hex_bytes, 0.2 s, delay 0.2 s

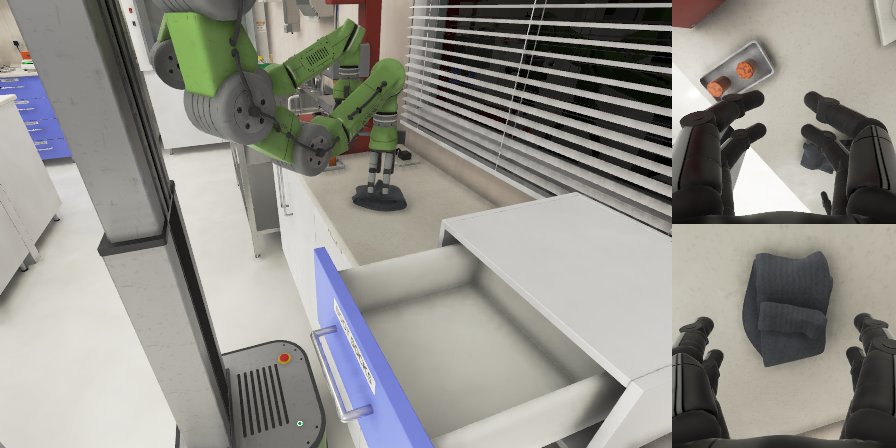R 117 402 877, -1 100 -1, 23 1 97, 126, tips 19 -74 147, 18 74 147, -18 74 146, -18 -74 146. L 35 327 1092, 0 100 0, 98 0 -21, 36, tips 19 26 147, 18 -26 146, -18 -26 147, -18 26 147. Base. Camera 1367, -1 52 85, 100 2 0

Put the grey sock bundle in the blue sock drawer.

8067F98D57F580780300D800800800800800800800800800800800800800800800800800800B60800800800800800800800800800800800800800800800
